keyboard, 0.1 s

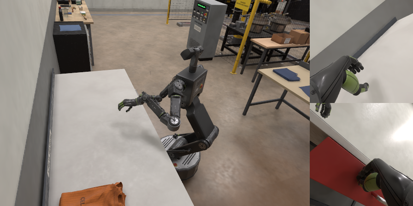R -65 1267 1815, -87 44 -23, -42 -90 -11, 0, tips 13 41 123, 22 49 125, 4 50 125, -12 50 122, -27 53 109. L -170 1041 1350, -42 91 1, 91 42 -1, 43, tips 15 -18 124, 21 -76 125, 4 -76 125, -12 -76 121, -28 -79 109. Base. Camera 2001, 5 58 81, 100 -8 0

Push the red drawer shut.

R> a3 s1
